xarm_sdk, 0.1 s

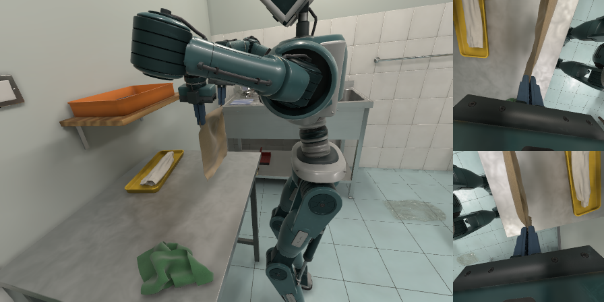R 348 -124 1133, 10 9 -99, 99 2 10, 3. L 352 120 1126, 8 -12 -99, -100 2 -8, 2. Base. Camera 66 767 1330, 28 -86 -42, -96 -26 -10
right.set_servo_cartesian([348.5, -123.9, 1133.3, 174.0, -4.9, 91.4])
right.set_gripper_position(21)
left.set_servo_cartesian([351.8, 120.4, 1125.7, -175.3, -6.7, -91.5])
left.set_gripper_position(15)
base.move(0.0, 0.0, 0.0)

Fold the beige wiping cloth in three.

right.set_servo_cartesian([347.4, -125.9, 1131.3, 174.5, -5.5, 89.3])
right.set_gripper_position(1)
left.set_servo_cartesian([350.8, 122.1, 1129.7, -174.7, -5.2, -91.5])
left.set_gripper_position(0)
